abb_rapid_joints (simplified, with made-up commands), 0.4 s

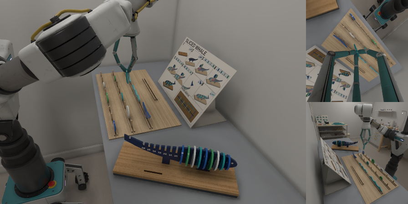R joints 132 32 -101 86 -61 99 128, 535 -76 1072, -3 2 -100, -27 96 3, 1, tips 0 -7 198, 7 5 200, -6 0 197. Torso joints 226. Base. Camera 386 -779 1429, 29 76 -59, 95 -32 5
MoveAbsJ [132.1,32.3,-100.9,85.9,-61.1,99.1,127.7], v10, fine, tool0;
g_MoveTo 1.5;
Set_thumb [0.0,-7.2,198.0];
Set_index [6.7,4.9,200.0];
Set_middle [-5.9,0.2,197.3];
Set_torso [225.6];
Set_base [0.0,0.0,0.0];

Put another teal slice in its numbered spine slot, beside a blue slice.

MoveAbsJ [132.4,43.6,-103.1,82.6,-65.4,103.7,119.2], v300, fine, tool0;
g_MoveTo 2.8;
Set_thumb [0.0,1.8,194.0];
Set_index [-9.3,-10.1,191.0];
Set_middle [8.2,0.2,192.3];
Set_base [-0.2,0.2,0.0];
